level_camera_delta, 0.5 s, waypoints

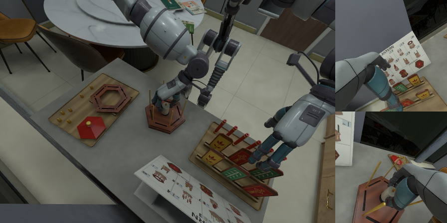R 47 611 412, -1 100 0, -97 -1 -24, 31, tips 22 31 153, 33 83 154, 9 82 154. L 321 395 159, 0 100 0, 57 0 82, 119, tips 22 14 152, 30 -130 154, 6 -130 154. Base. Camera 704, 8 85 53, 100 -9 0

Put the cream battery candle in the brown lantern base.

R502503501500500500485t501507498i500497499m500497499 L500500500 B500500500
